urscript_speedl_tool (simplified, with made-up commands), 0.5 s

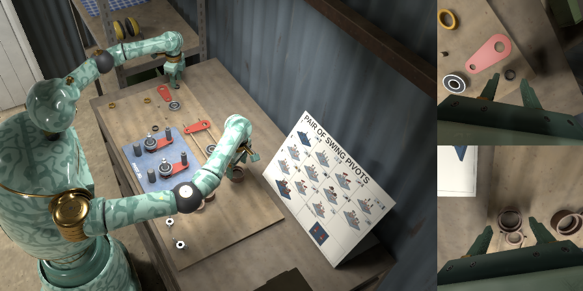R 54 1166 909, 0 100 0, -58 0 -81, 77. L -198 1181 1409, 0 100 0, 37 0 93, 45. Base. Camera 1233, -1 75 66, 100 1 0

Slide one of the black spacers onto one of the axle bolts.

right: speedl(in_tool([0.000, 0.000, 0.000, 0.00, 0.00, 0.00]), a=5)
right: rq_move(75)
left: speedl(in_tool([0.000, -0.002, 0.039, 0.00, 0.00, 0.00]), a=5)
left: rq_move(244)
set_base([0.000, 0.000, 0.000])
